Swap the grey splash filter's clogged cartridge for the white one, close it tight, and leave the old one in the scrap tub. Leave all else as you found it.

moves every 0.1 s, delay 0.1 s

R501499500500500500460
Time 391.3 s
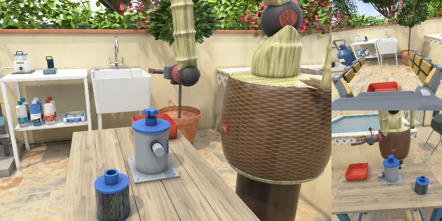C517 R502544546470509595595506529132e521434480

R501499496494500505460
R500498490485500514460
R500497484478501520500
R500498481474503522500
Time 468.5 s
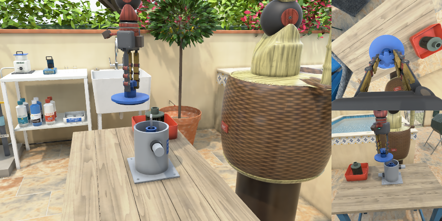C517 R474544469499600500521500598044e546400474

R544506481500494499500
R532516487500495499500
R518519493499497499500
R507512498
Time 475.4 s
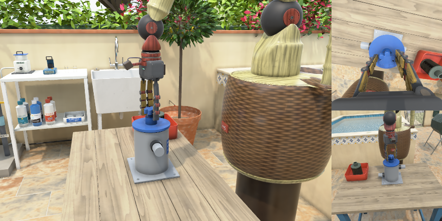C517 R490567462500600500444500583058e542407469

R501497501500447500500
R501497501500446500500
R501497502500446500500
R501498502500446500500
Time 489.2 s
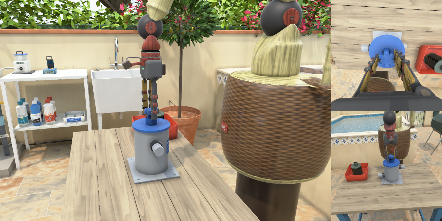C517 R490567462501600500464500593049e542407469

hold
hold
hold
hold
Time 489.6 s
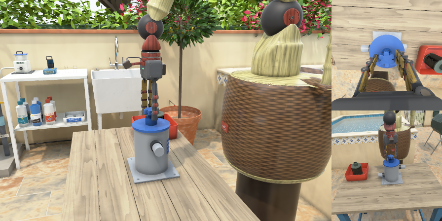C517 R490567462500600500464500593058e541407469

R502498501500478500500
R501498501500455500500
R501498501500446500500
R501499501500446500500
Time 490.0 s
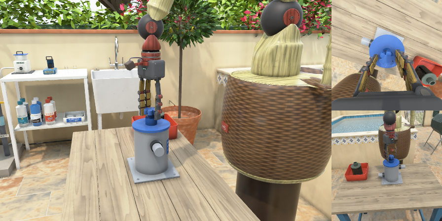C517 R490567462500600500429500570058e542407469

R501499501500446500500
R501499501500447500500
R501498501500447500500
R501498501500446500500
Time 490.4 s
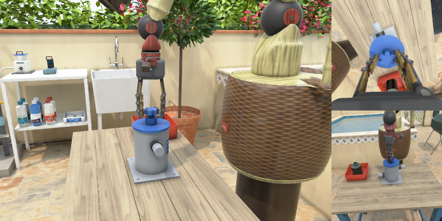C517 R490567462500600500400500498058e542407469

R501498502500446500500
R501499502500446500500
R501499501500446500500
R500499501500446500500
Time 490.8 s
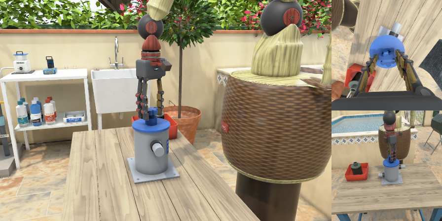C517 R490567462500600500433500426058e542407469

R500498501500447500500
R501498501500447500500
R501498501500446501500
R501499501500446501500
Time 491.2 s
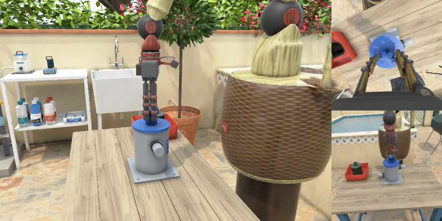C517 R490567462500600500506500400058e541407469

R501499501500446500500
R501499501500446500500
R501498501500446500500
R501498501501446500500
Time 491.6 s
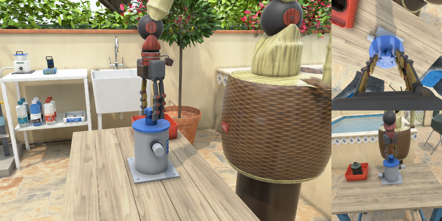C517 R490567462500600499576500436058e542407469

R501498501501446501500
R501499501500447501500
R501499501500447500500
R501499501500446500500
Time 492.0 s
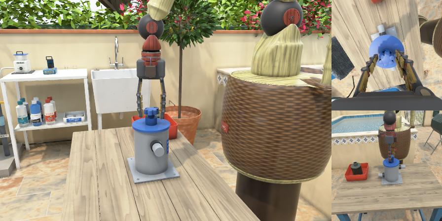C517 R490567462500600500599500510058e542406469

R501498501500446500500
R501498501500450500500
R501498501500469500500
R501499501500489500500
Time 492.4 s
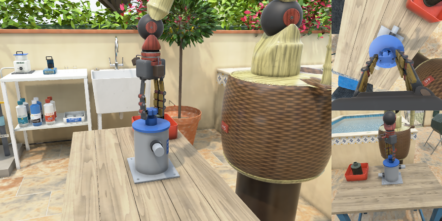C517 R490567462500600500566500575058e542407469

hold
R501499501500500500476
hold
hold
hold
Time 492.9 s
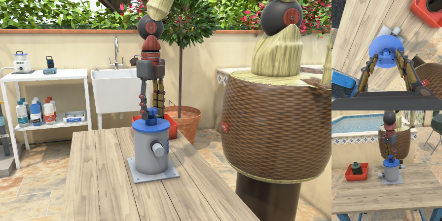C517 R490567462500600500563500578058e541407469

hold
hold
hold
hold
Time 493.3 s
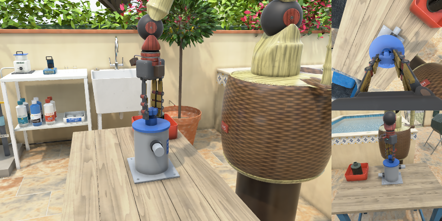C517 R490567462500600500563500578044e541407469

hold
hold
R501498502500504500500
R501498502500523500500
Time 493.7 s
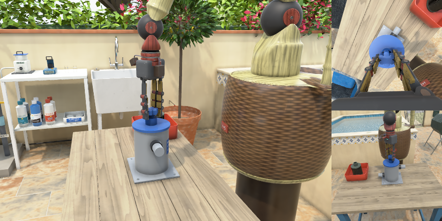C517 R490567462500600500563500577044e542407469

R501498502500543500500
R501498502500552500500
R502498502500554500500
R502498502500554500500
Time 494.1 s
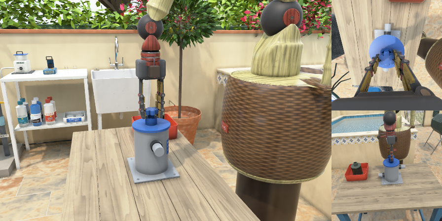C517 R490567462500600500596500526044e542407469

R502498502500554500500
R502498502499554500500
R502498502499554500500
R502498502500555500500
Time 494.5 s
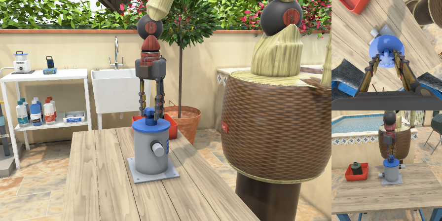C517 R490567462500600500586500449044e542407469

R502498502500555500500
R502498502500554500500
R502498502500554501500
R502498502500554501500
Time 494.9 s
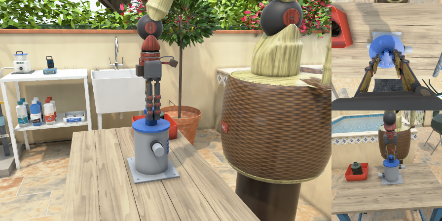C517 R490567462500600500523500403044e541407469

R502498501499554500500
R502498501499555500500
R502498501499555500500
R502498501499554501500
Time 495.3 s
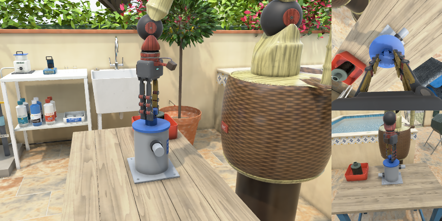C517 R490567462500600500445500416044e541407469

R502498501499554501500
R502498501499554501500
R502498501499554501500
R502498501499555501500
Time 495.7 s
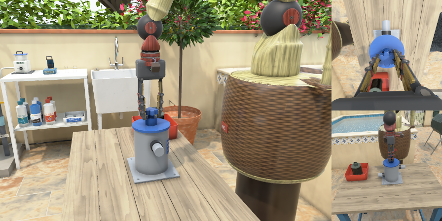C517 R490567462501600500402501481044e541407469

R502498501500555501500
R502498501500554501500
R502498501500554501500
R502498501500554501500
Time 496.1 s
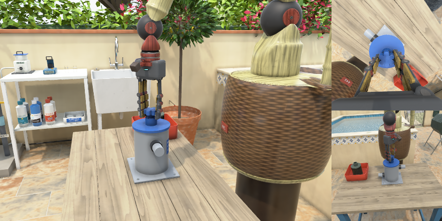C517 R490567462501600500418501558044e541407469

R502498501500551501514
R501498501500532501500
R501498501500512501500
hold
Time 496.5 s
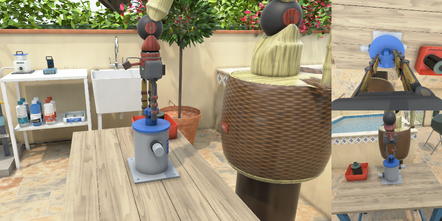C517 R490567462501600500464500593045e541407469

hold
hold
hold
R501499501
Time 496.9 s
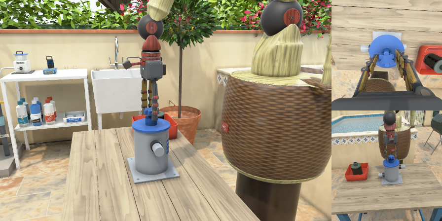C517 R490567462500600500464500593058e541407469

hold
hold
hold
R501498501500479500500
R501498501500458500500
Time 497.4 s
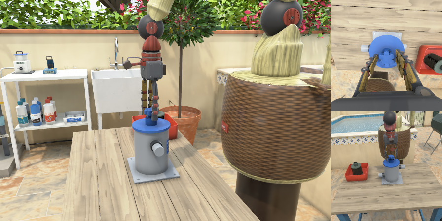C517 R490567462500600500461500592058e541407469

R501499501500450500500
R501499501500449500500
R501499501500449500500
R501498501500449500500
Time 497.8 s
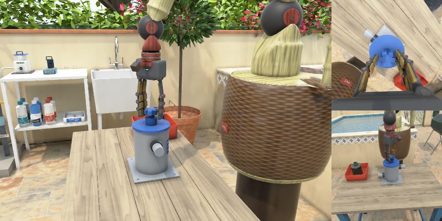C517 R490567462500600500409500541058e541407469

R501498502500449500500
R501498502500449500500
R501499501500449500500
R501499501500449500500
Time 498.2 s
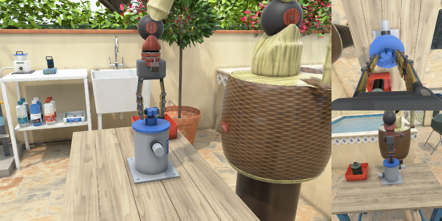C517 R490567462500600500406500467058e541407469

R501499501500449500500
R501498501500450500500
R501498501500450500500
R501498501500449501500
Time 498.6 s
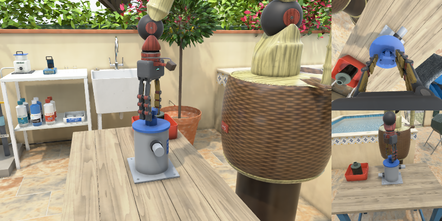C517 R490567462500600500454500411058e541407469

R501499501500449501500
R501499501500449500500
R501499501501449500500
R501498501501449500500
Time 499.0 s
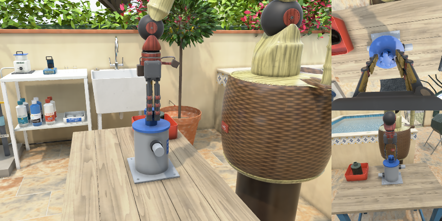C517 R490567462500600500529500404058e541407469

R501498501500449500500
R501498501500450500500
R501499501500450500500
R501499501500453500500
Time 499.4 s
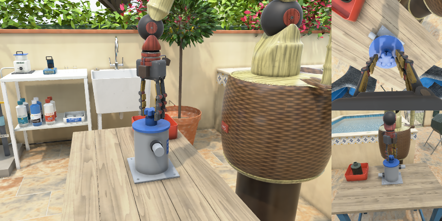C517 R490567462500600500587500450058e542407469

R500499501500470500500
R501498501500489501500
R501498501
R501498501500500500476
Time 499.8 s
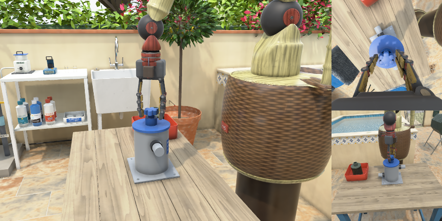C517 R490567462500600500599500485058e542407469

R501499501
R501499501
hold
hold
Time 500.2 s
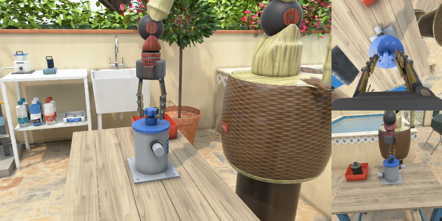C517 R490567462500600500599500485056e541407469

hold
hold
hold
hold
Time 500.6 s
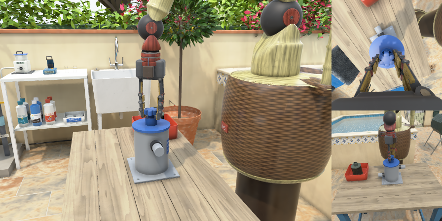C517 R490567462500600500599500485044e542407469

hold
R502498501500504500500
R502498501500523500500
R502499501499544500500
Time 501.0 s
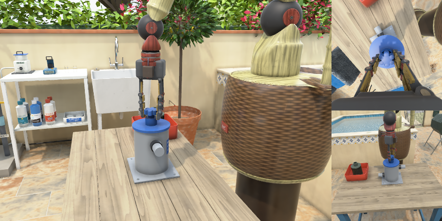C517 R490567462500600500598500479044e542407469

R502499501499554500500
R502499501499556500500
R502499501499556500500
R502499501499556500500
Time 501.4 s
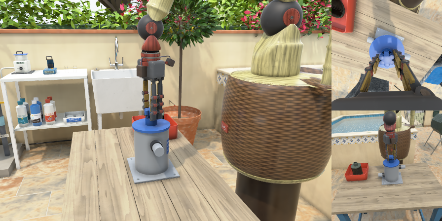C517 R490567462500600500554500416044e541407469

R502499501499556500500
R502499501499556501500
R502499501499556501500
R502499502499556501500
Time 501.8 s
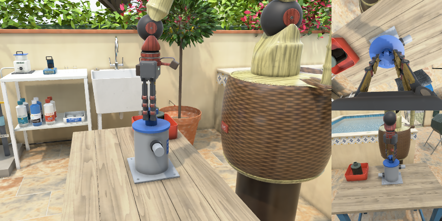C517 R490567462500600501474501403044e541407469

R502499502499556501500
R502499502499556501500
R502499502499556501500
R502499502499556501500
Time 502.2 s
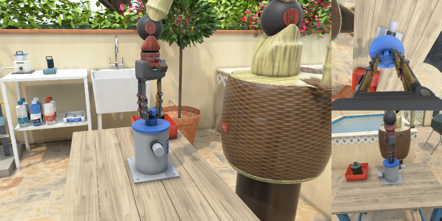C517 R490568462501600500411501454044e541407469

R502499502499556501500
R502499502499554501500
R502499502500547501500
R502499502500538501500
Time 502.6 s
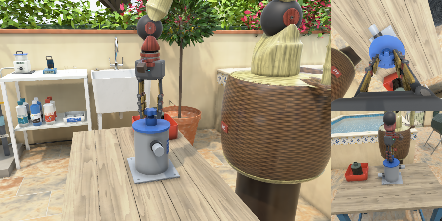C517 R490568462501600500405501532044e541407469

R503499502500529501500
R503499502500522501500
R503499502500517501500
R503499502500513501500
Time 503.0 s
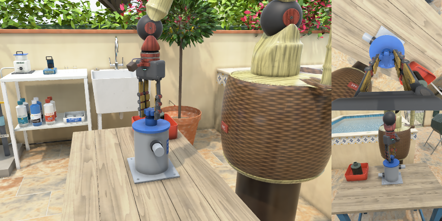C517 R490568462501600500424501565044e541407469

R502499501500510500500
R502499501
hold
hold
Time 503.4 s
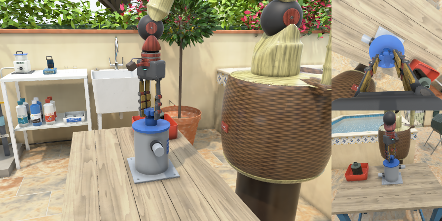C517 R490568462500600500428500569045e541407469

R502499501500504500515
hold
hold
hold
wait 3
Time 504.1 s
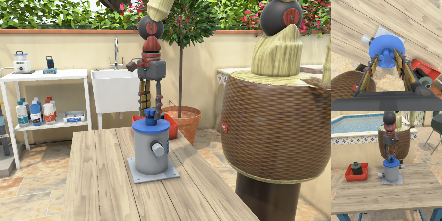C517 R490568462500600500429500571052e541407469

R500498501
R500490501500501502540
R501475501499501505540
R504463501498500510540
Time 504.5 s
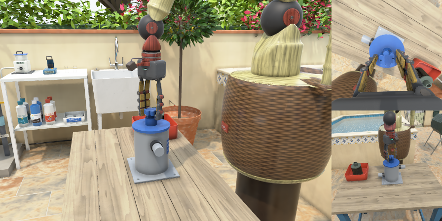C517 R490567462499600500430499572063e543406469

R509460502498500514540
R512464503498500517540
R512471503498500517540
R512476502498500517536
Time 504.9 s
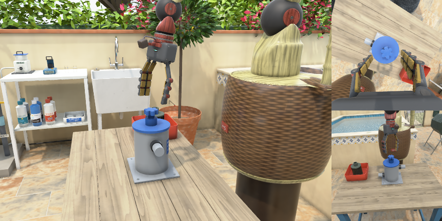C517 R493551462479598498432487572096e564395472

R511478501497500517500
R512478502497500516500e539492506
R513477503498500516500e541495506
R512479503498500515500
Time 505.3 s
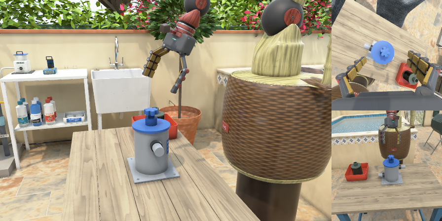C517 R498541463455589494437473573130e584391474

R511484502498500512500e535503505
R507489501499500508500e521503503
R503495501e508501501
Re500500500
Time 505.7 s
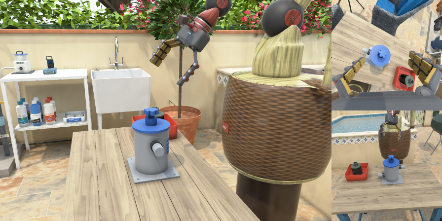C517 R502535464440579493443463573132e598391476

R499499501
hold
hold
hold
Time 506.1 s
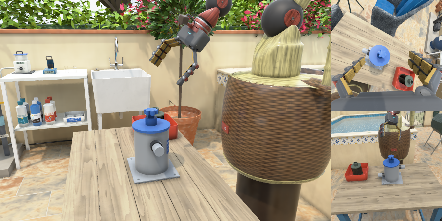C517 R502535463440579493443463573132e598391476

hold
hold
hold
hold
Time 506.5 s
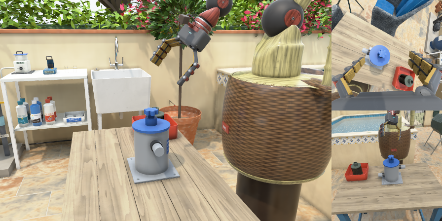C517 R502535464439579493443463573132e599391476

hold
hold
hold
hold
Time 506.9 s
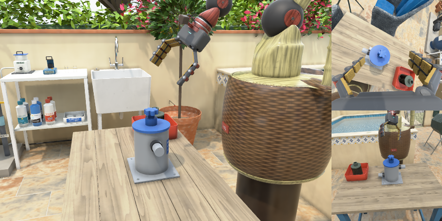C517 R502535464439579493443463573132e599391476

hold
hold
hold
hold
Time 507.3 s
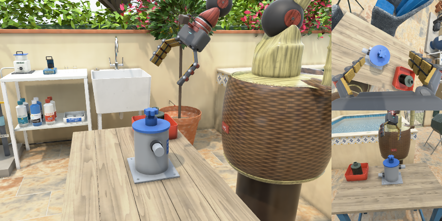C517 R502535464439579493443463573132e599391476

done
